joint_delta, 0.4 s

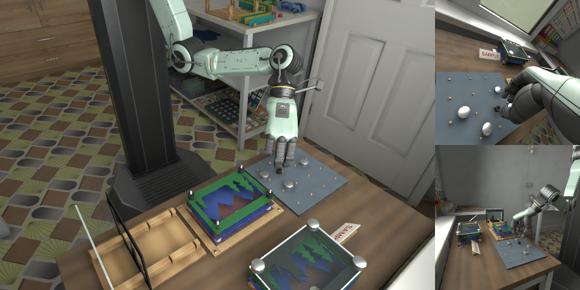R joints -21 19 88 -33 -89 61, 655 108 787, 1 0 -100, 72 -70 0, 20, tips 20 37 148, 30 75 150, 8 76 150, -13 49 80. Torso joints 614. Base. Camera 1057 -388 1304, -65 45 -61, 57 83 1

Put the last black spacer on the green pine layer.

R486508475486484547501t500500500i500500500m500500500r500500499 B500500500
